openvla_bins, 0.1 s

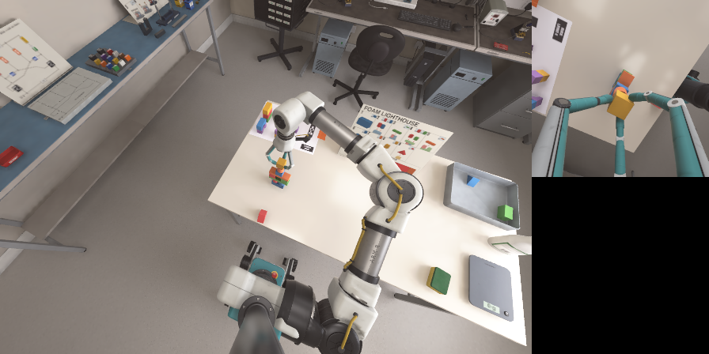R 69 -63 841, 1 42 91, -45 81 -37, 35, tips 0 -22 199, 22 11 199, -22 12 199. Camera 986, 0 -42 -91

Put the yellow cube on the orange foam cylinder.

128 129 130 128 128 128 29 128 128 128 128 128 128 128 128 128
